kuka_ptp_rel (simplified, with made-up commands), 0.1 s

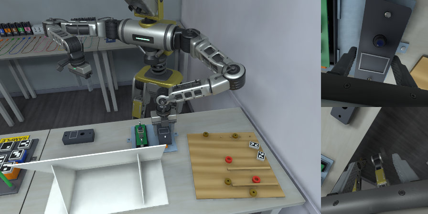R joints 100 54 -94 122 -82 91 -104, 367 -195 217, 0 0 -100, -16 -99 0, 69. L joints 78 57 -105 122 71 -73 -78, 343 213 47, 0 0 -100, -55 83 0, 68. Torso joints 433. Base. Camera 975 513 772, -69 -34 -63, -43 90 -2

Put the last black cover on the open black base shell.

R: PTP_REL {A1 -0.97, A2 -3.16, A3 -0.30, A4 -5.94, A5 -0.69, A6 -0.49, A7 5.00}
L: PTP_REL {A1 0.60, A2 0.34, A3 0.42, A4 0.60, A5 0.69, A6 -0.68, A7 -0.03}
